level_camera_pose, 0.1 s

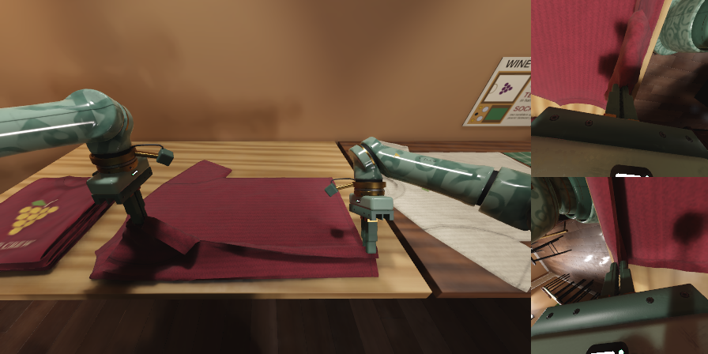R 241 403 285, 1 82 -58, 0 58 82, 4. L -274 322 304, 0 99 -11, 0 -11 -99, 3. Base. Head 0 36. Camera 461, 0 58 81, 100 0 0
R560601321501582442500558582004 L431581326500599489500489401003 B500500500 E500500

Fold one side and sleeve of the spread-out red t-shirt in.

R560602323501580439500561580000 L431584332500599488500488401000
